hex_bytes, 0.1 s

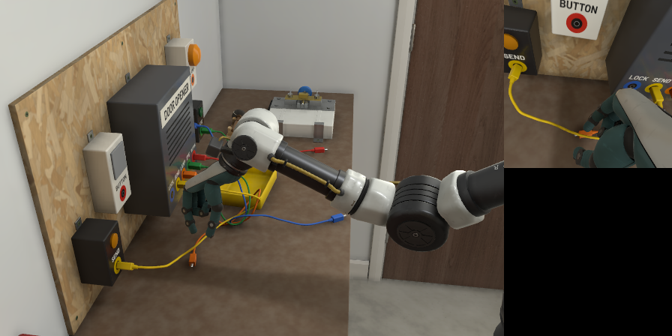R -109 600 839, -7 92 -38, -84 15 52, 13, tips 15 27 125, 15 66 125, 6 44 74, -10 41 66, -21 39 59. Base. Camera 700, -1 49 87, 100 2 0

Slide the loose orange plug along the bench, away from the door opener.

7997EB81E7E570A69ADE6800800800800800800800800800800800800800800800800800800
